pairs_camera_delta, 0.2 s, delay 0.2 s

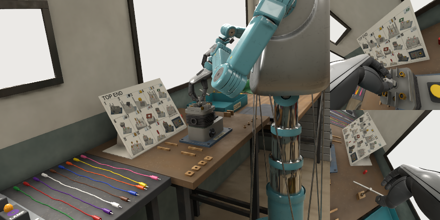R 264 -233 1603, 10 96 26, -99 9 8, 29, tips 15 25 124, 21 69 125, 4 69 126. L 153 -51 1275, 11 95 28, 99 -9 -6, 7, tips 15 -34 125, 24 -56 126, 6 -56 125. Base. Camera 498, -10 -96 -26

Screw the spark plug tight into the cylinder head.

R: position x=+0 y=+0 z=+0 grip=-1 thumb thumb_x=+0 thumb_y=+0 thumb_z=+0 index index_x=+0 index_y=+0 index_z=+0 | L: position x=+0 y=+1 z=+1 rotation rx=+1.6 ry=+20.5 rz=+5.7 grip=-7 thumb thumb_x=+1 thumb_y=-7 thumb_z=-2 index index_x=-1 index_y=+5 index_z=-1 middle middle_x=+0 middle_y=+4 middle_z=-2 | base forward=+0 left=+0 turn_left=+0.0
